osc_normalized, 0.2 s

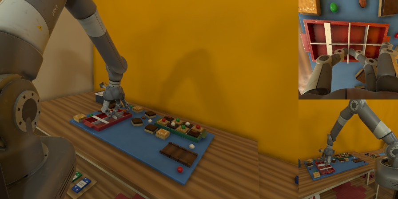R 640 -118 59, 16 10 -98, 76 -65 6, 0, tips 0 -11 176, 30 105 172, 0 10 178, -30 100 174. Base. Camera -200 -232 437, 94 -10 -32, -8 -99 9

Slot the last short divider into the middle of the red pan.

[0.005, -0.004, -0.010, 0.007, 0.000, 0.005, 0.99, 0.000, 0.000, 0.000, 0.000, 0.000, 0.000, 0.000, 0.000, 0.000, 0.000, 0.000, 0.000, 0.000, 0.000, 0.000]
